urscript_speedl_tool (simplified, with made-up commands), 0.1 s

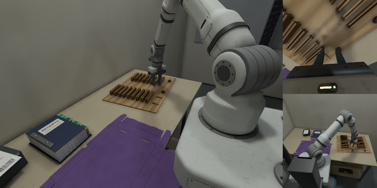R 89 452 900, 0 100 1, 87 0 49, 36. Base. Camera 535, -1 51 86, 100 3 0

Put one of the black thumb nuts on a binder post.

speedl(in_tool([0.039, 0.121, 0.008, 0.01, -0.01, 0.63]), a=5)
rq_move(171)
set_base([0.000, 0.000, 0.00])
